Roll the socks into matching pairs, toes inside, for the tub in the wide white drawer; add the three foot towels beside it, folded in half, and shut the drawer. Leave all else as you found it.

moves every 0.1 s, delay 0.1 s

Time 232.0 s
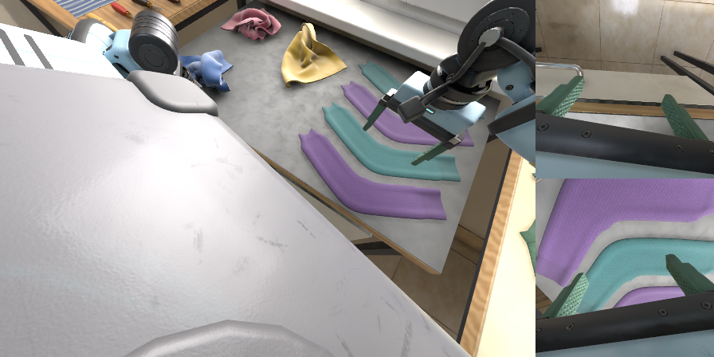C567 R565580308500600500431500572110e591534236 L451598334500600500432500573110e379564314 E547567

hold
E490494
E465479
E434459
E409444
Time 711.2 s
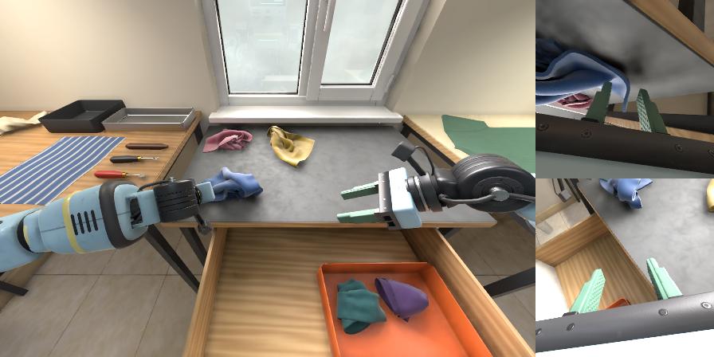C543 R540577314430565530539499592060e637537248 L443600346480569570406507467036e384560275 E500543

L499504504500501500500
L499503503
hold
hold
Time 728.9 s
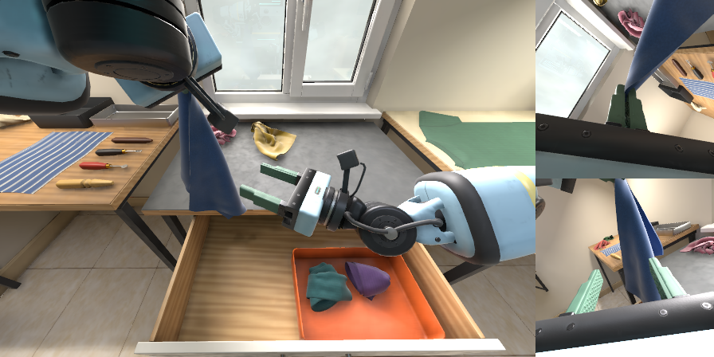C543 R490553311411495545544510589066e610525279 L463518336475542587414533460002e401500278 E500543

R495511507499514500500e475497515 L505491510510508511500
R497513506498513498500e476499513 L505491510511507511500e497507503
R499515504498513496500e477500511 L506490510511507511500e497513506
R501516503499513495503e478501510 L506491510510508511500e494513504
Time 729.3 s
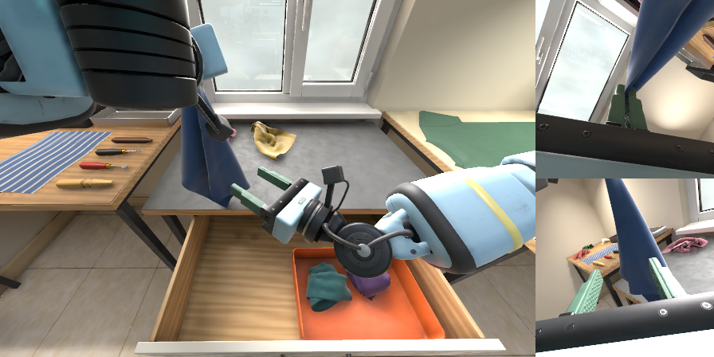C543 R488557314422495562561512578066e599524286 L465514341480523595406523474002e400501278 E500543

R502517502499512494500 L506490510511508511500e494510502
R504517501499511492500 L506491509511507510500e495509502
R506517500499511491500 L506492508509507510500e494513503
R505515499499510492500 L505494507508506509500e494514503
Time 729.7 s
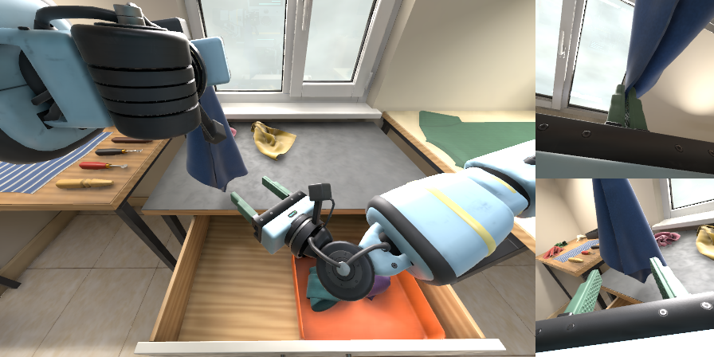C543 R489564315434504575575507565069e590525290 L467509345488505599401510487002e398505279 E500543

R503511498499507494500 L503495505506504506500
R502506499500504497500 L502497503504503504500
R502502500 L502498501
hold
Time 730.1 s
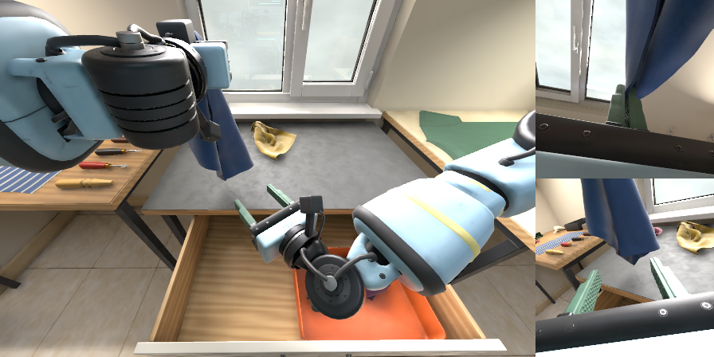C543 R490569315444510582583500556069e585525292 L469507347494495600400500494002e396509280 E500543

R500500500
hold
hold
hold
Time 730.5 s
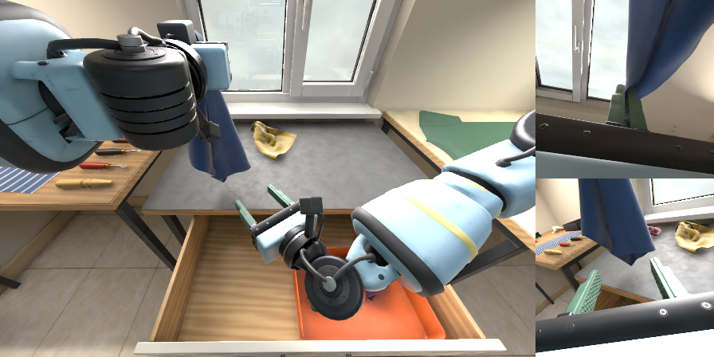C543 R490569315444510582583500556069e585525292 L469507347495495600400500495002e396509280 E500543

hold
hold
hold
hold
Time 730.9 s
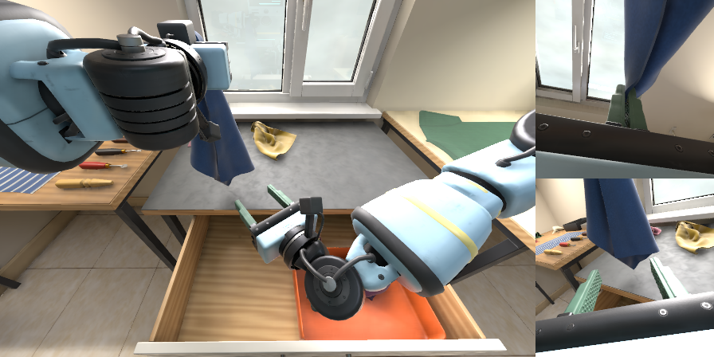C543 R490569315444510582583500556069e584525292 L469507347494495600400501495002e396509280 E500543

hold
hold
hold
hold
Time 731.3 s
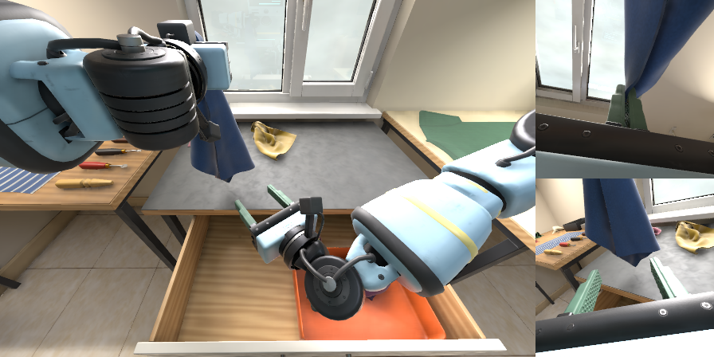C543 R490569315444510582583500556069e584525292 L469507347494495600400501495002e396509280 E500543

hold
hold
hold
hold
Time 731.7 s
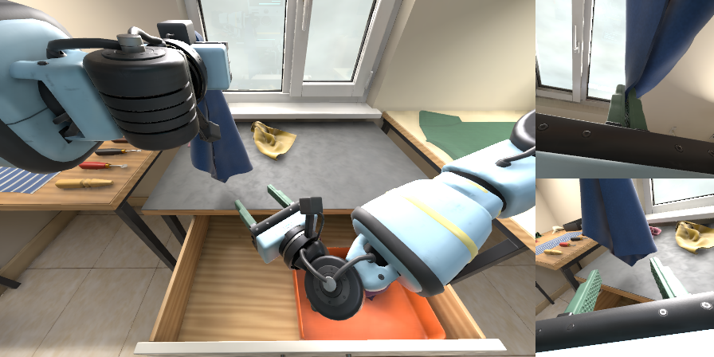C543 R490569315444510582583500556069e585525292 L469507347494495600400501495002e396509280 E500543

hold
hold
hold
hold
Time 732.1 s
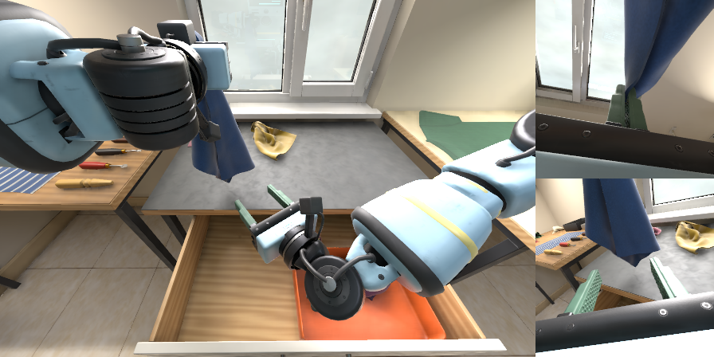C543 R490569315444510582583500556069e585525292 L469507347494495600400501495002e396509280 E500543

hold
hold
hold
hold
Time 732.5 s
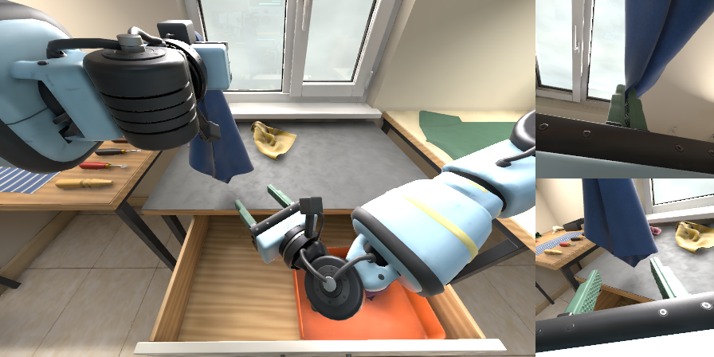C543 R490569315444510582583500556069e585525292 L469507347494495600400501495002e396509280 E500543

hold
hold
hold
hold
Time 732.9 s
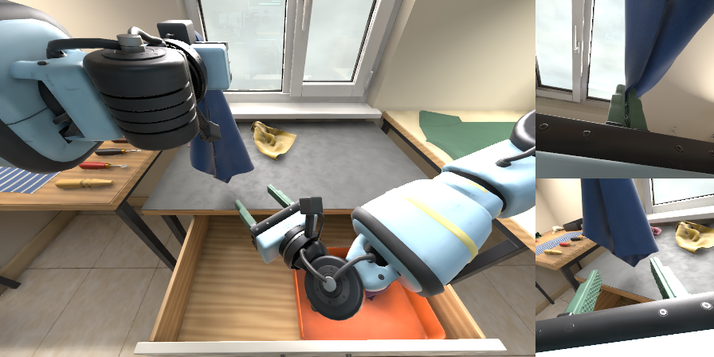C543 R490569315444510582583500556069e585525292 L469507347494495600400501495002e396509280 E500543

hold
hold
hold
hold
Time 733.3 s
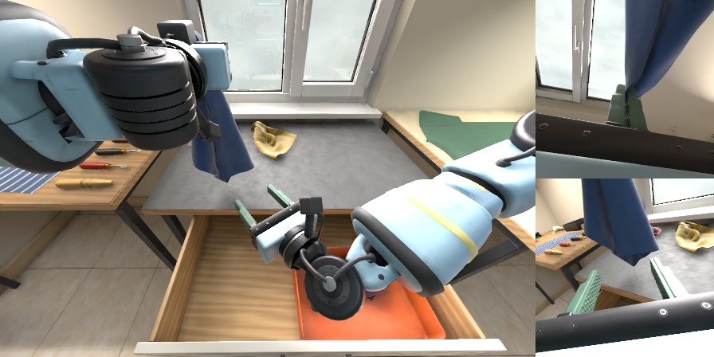C543 R490569315444510582583500556069e585525292 L469507347494495600400501495002e396509280 E500543

hold
hold
hold
hold
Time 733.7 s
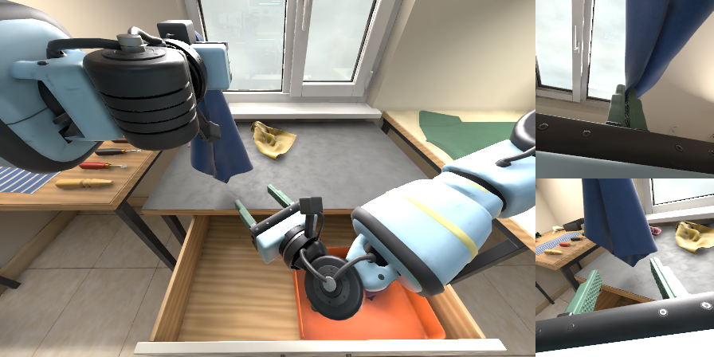C543 R490569315444510582583500556069e585525292 L469507347494495600400501495002e396509280 E500543

hold
hold
hold
hold
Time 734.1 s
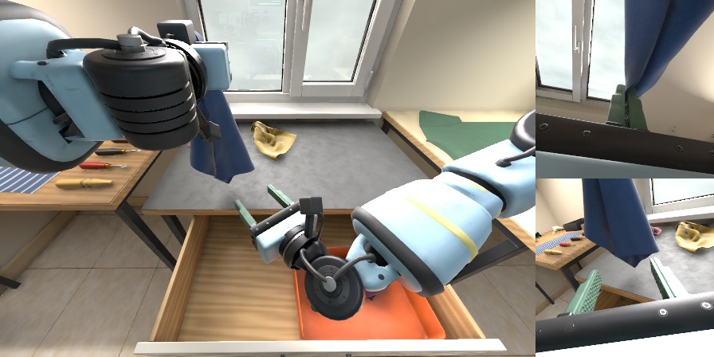C543 R490569315444510582583500556069e585525292 L469507347494495600400501495002e396509280 E500543

hold
hold
hold
hold
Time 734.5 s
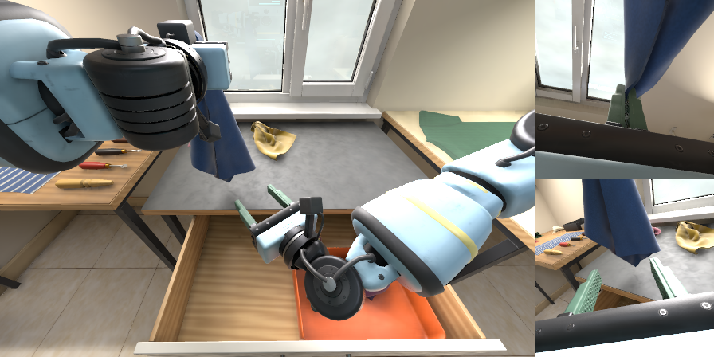C543 R490569315444510582583500556069e585525292 L469507347494495600400501495002e396509280 E500543

hold
hold
hold
hold
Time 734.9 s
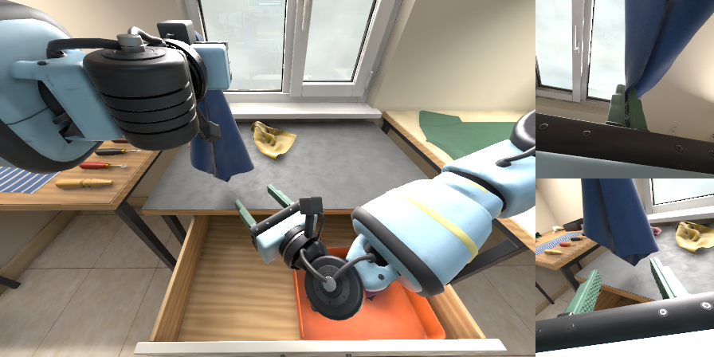C543 R490569315444510582583500556069e585525292 L469507347494495600400501495002e396509280 E500543

hold
hold
hold
hold
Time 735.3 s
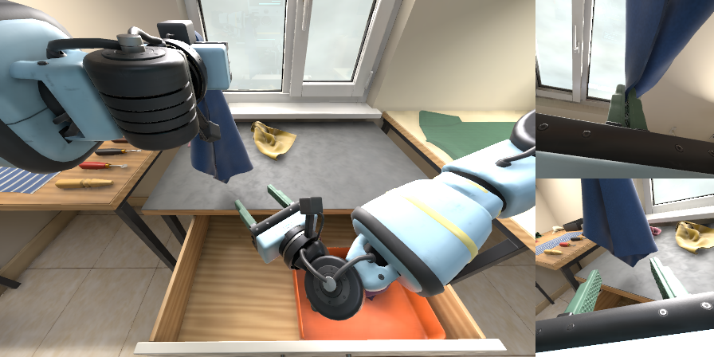C543 R490569315444510582583500556069e585525292 L469507347494495600400501495002e396509280 E500543

hold
hold
hold
hold
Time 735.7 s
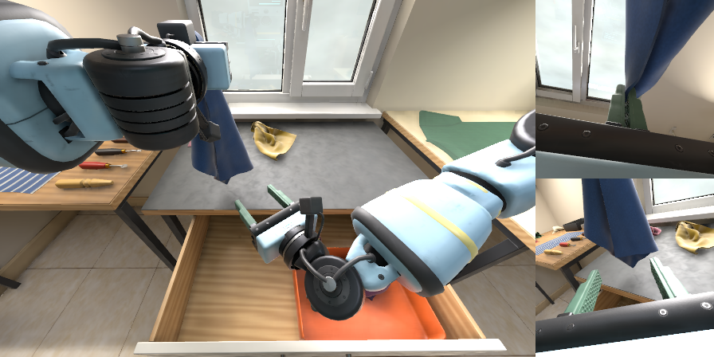C543 R490569315444510582583500556069e585525292 L469507347494495600400501495002e396509280 E500543

hold
hold
hold
hold
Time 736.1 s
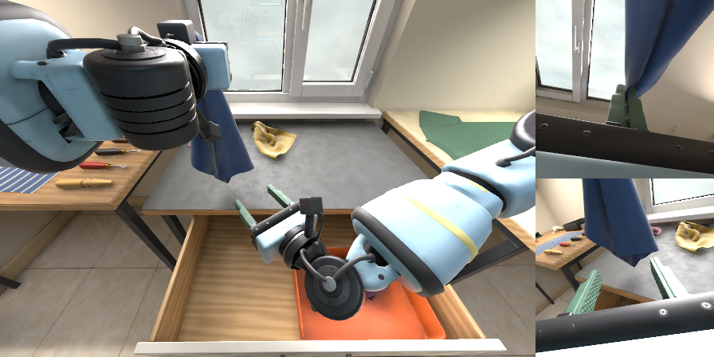C543 R490569315444510582583500556069e585525292 L469507347494495600400501495002e396509280 E500543

hold
hold
hold
hold
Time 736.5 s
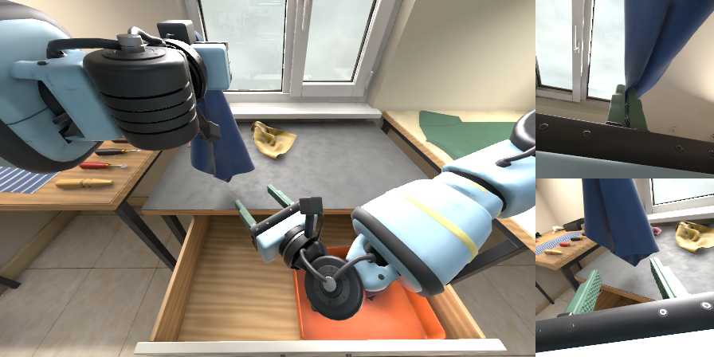C543 R490569315444510582583500556069e585525292 L469507347494495600400501495002e396509280 E500543

hold
hold
hold
hold
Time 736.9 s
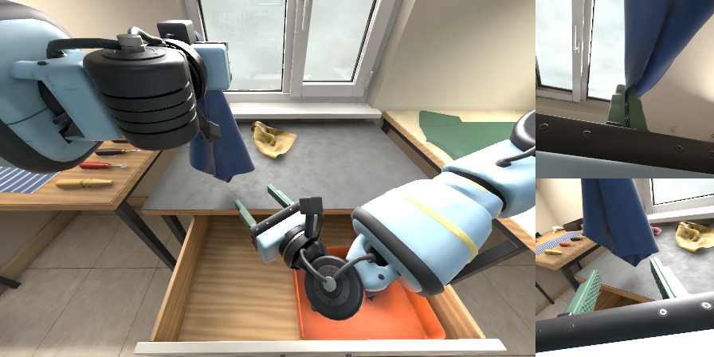C543 R490569315444510582583500556069e585525292 L469507347494495600400501495002e396509280 E500543

hold
hold
hold
hold
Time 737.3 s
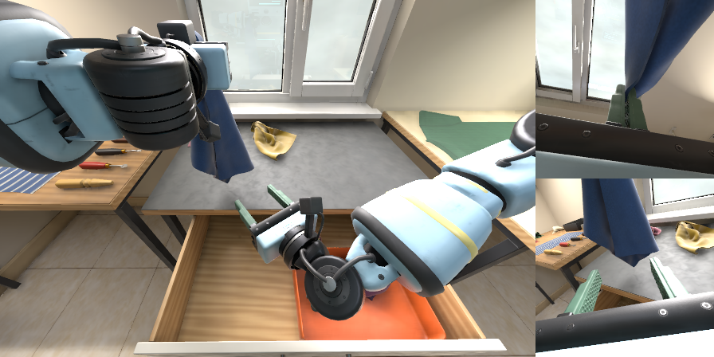C543 R490569315444510582583500556069e585525292 L469507347494495600400501495002e396509280 E500543

hold
hold
hold
R499499500499499501500 L500500498499503501500
R498497500499498502500 L500499497499505501500
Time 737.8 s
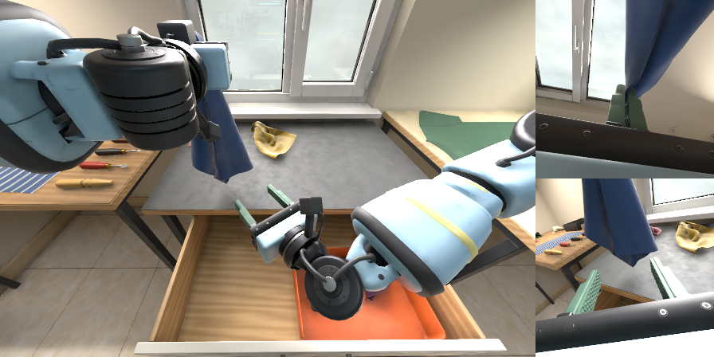C543 R490569315444510582583500556069e584525292 L469507347495495600400500495002e396509280 E500543

R496494500500496504500 L499499495498507502500
R495491501500495506500 L500500494497510503500
R494491501500495507500 L500500493496511503500
R494490500500494507500 L500500492496512503500
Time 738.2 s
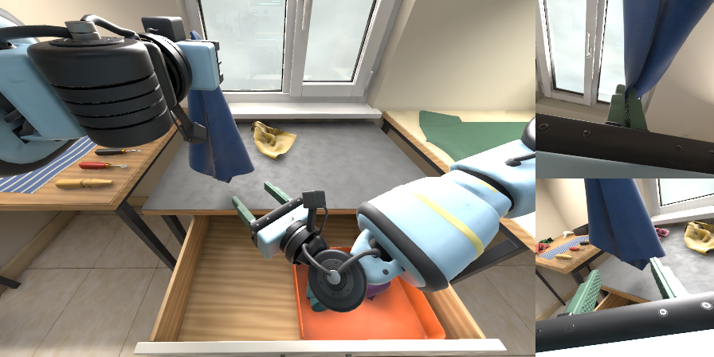C543 R488566315438505578578507562069e588526291 L469507345509500600400497509002e389510275 E500543

R495490500500494507500 L500501492496513503500
R496490500500494507497 L500501492496513503500e480512488
R496489501500494507500 L500500491496513503500
R497489501500494506500 L500501491496513503500
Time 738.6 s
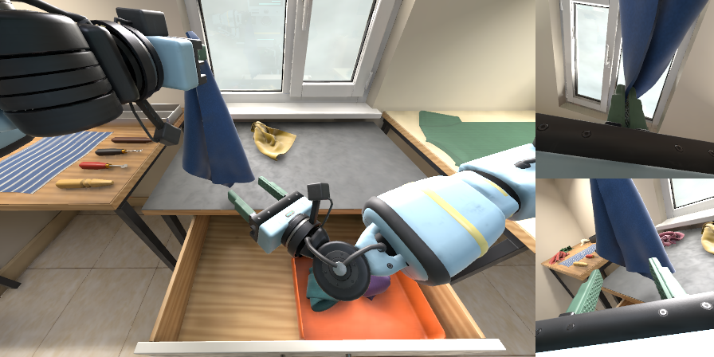C543 R486561315431498572571515569066e592527290 L469507341528507596404493528002e380513269 E500543

R498489499501493506500 L500501491496513503500
R499489499501493506500e511499496 L500501491496513503500
R500490500501493505500 L500501491496513503500
R501489500502493504500 L499501490496512503500
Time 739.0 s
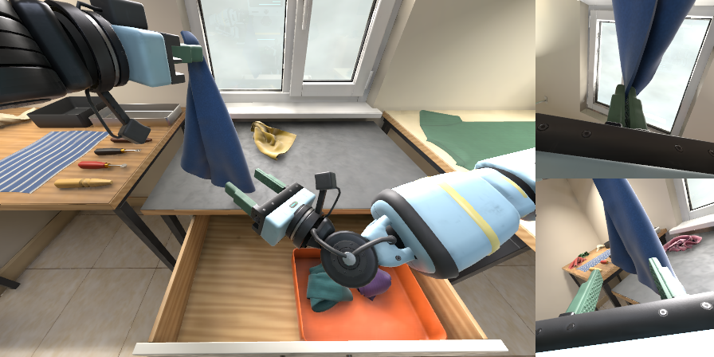C543 R486555315424492564562520576066e597526287 L469506336545514588412491547002e373514262 E500543

R502488499502492504500 L500500490496512503500
R504491499502492504497 L500502491496513503500e489505490
R506492500502492503500 L499501491496513502500e492507493
R507494499503492501500 L499502490496512503500e492509494
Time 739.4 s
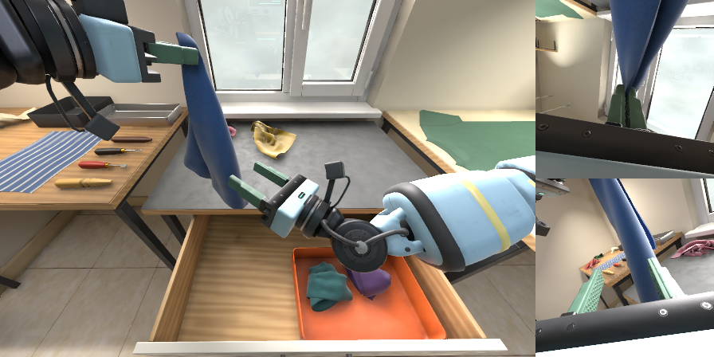C543 R487552315418486556553521582063e601529285 L469508333559520579421491561002e370516259 E500543

R509497499503492500500 L499503490496513503500
R512498501503492498500 L499502491496513503500
R514503502503493496500 L499502490496512503500
R516506503503494494500 L499503489496512503500
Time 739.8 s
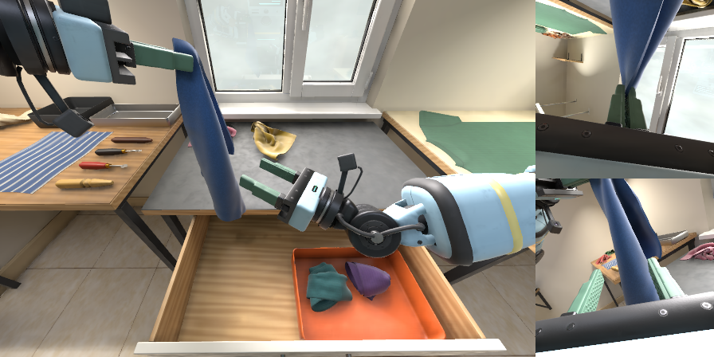C543 R491551315412485545543516589063e609530280 L468509329571527565435492575002e367519256 E500543

R517509504502495493500 L498503489496513503500
R517511505502497492500 L498503490496513503500
R517513505501498492500 L499504490496513503500
R518513505501499492497e512498488 L499504489496513503500
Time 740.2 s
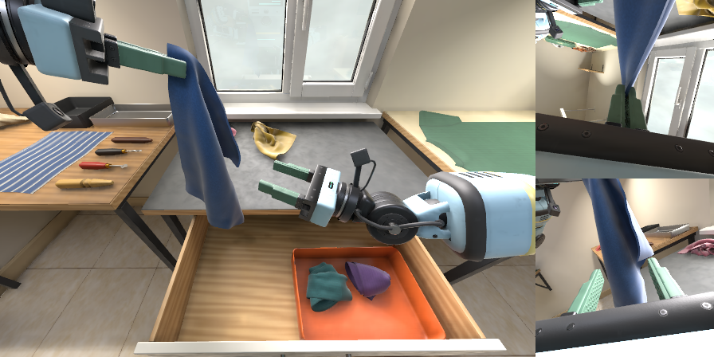C543 R500556317408495539538508592063e619531273 L468510323581535547452494588002e366522256 E500543

R518513506501500492497e511495489 L499504489496513503500
R517513507500500492500 L499504489496512503500
R517514507499501492500 L498504490496512503500
R517512506500501492500 L498502491496511502500e502499503
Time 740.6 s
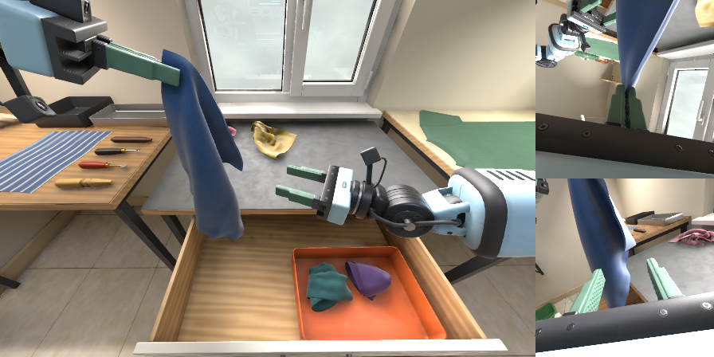C543 R508562320408506539540503592060e623530268 L467511318587541529470498595002e367524258 E500543

R513510505500501494500 L499503492497508502500e501500502
R508506504500501496500 L499502495498506502500e502502504
R504504502 L500502498e501501502
hold
